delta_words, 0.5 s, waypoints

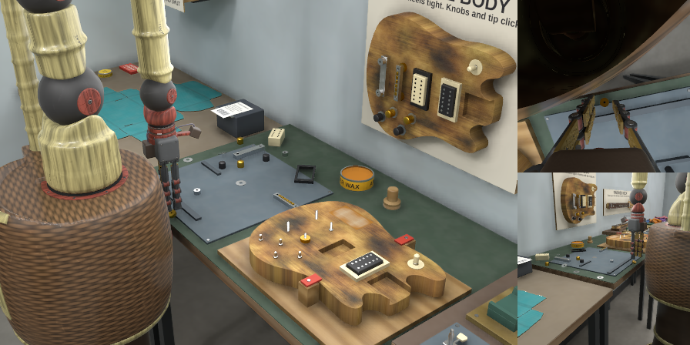R -240 821 1394, 0 100 -1, -43 1 90, 36. Base. Camera 1695, -1 47 88, 100 2 0

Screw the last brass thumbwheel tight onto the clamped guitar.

R left 1 down 26 away 1 tipaway 0 B500500500
